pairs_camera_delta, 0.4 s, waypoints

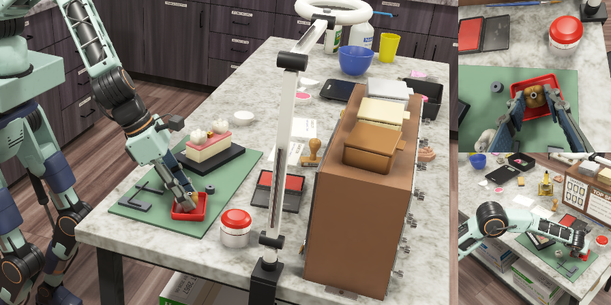R -90 93 1186, 48 78 39, -5 47 -88, 36. Base. Camera 701, 5 -87 -48

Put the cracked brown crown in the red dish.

position x=+0 y=+2 z=+1 rotation rx=-0.1 ry=+0.0 rz=+0.0 grip=-34 | base forward=+0 left=+0 turn_left=+0.0
